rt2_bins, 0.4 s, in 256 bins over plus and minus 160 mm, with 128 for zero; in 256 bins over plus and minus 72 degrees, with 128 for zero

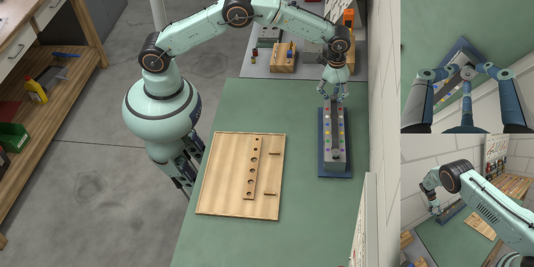R 642 23 109, -1 -1 -100, 97 26 -1, 37, tips 0 -26 146, 23 13 147, -23 13 146. Base. Camera 614 -1221 1270, -27 63 -72, 96 23 -16

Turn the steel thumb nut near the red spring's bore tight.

0 128 128 128 129 128 219 189 128 128 128 128 128 128 128 128 128 128 128 128
